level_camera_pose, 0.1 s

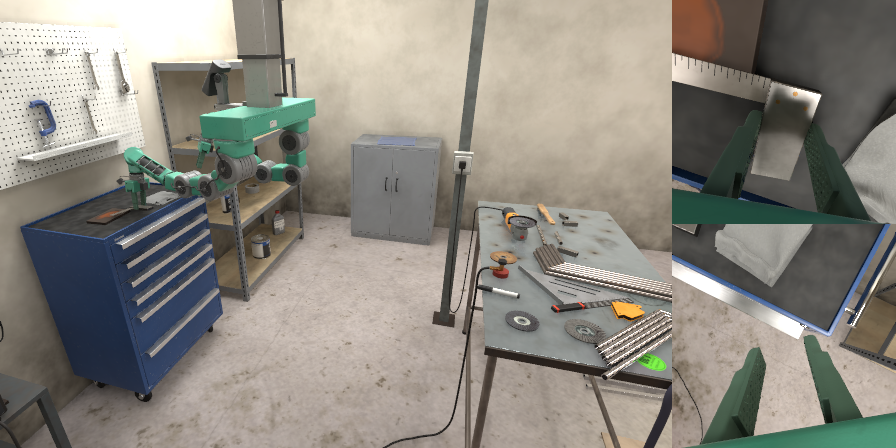R -722 548 1996, -35 93 -15, -39 0 92, 40. L -954 685 1770, -6 99 -11, 22 12 97, 44. Base. Camera 774, -1 40 91, 100 1 0
R319637749465593485461500592040 L261671692494599489522512597044 B500500500

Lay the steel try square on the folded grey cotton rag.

L261670692494599490522512597034
